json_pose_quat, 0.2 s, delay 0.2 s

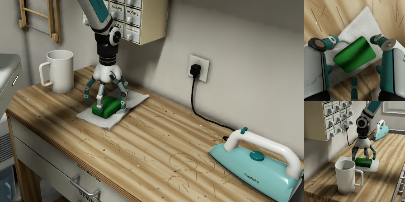R 386 463 51, 0 0 -100, -79 61 0, 127, tips 0 -71 147, 68 -22 147, 42 58 147, -42 58 147, -68 -22 147. Camera 412 -636 676, 11 86 -49, 99 -9 7
{"arm": {"position": [0.386, 0.463, 0.051], "rotation": [0.001, 0.443, -0.896, 0.000], "gripper": 0.127, "thumb": [0.000, -0.071, 0.147], "index": [0.068, -0.022, 0.147], "middle": [0.042, 0.058, 0.147], "ring": [-0.042, 0.058, 0.147], "little": [-0.068, -0.022, 0.147]}}

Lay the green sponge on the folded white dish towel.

{"arm": {"position": [0.389, 0.450, 0.106], "gripper": 0.126, "thumb": [0.000, -0.072, 0.146], "index": [0.067, -0.022, 0.147], "middle": [0.042, 0.057, 0.147], "little": [-0.067, -0.022, 0.147]}}
